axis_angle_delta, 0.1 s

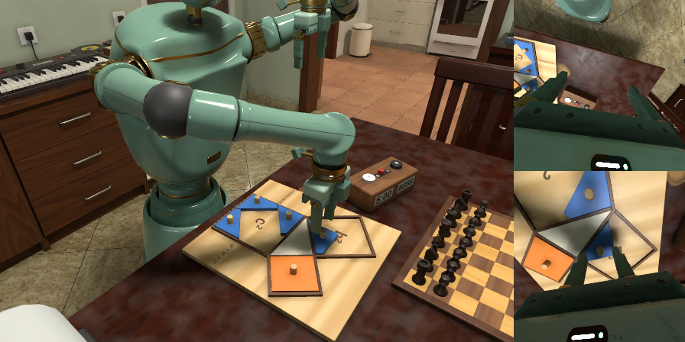R 599 -120 69, -1 0 -100, 2 100 0, 45. L 358 203 302, 0 0 -100, 0 100 0, 110. Base. Camera 869 -689 592, -52 66 -54, 79 61 -1

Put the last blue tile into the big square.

right position: 0.5 0.1 -0.3; rotation: 0.00 -0.80 0.60 0.8
left position: 0.0 0.0 0.0
base: 0.0 0.0 0.0
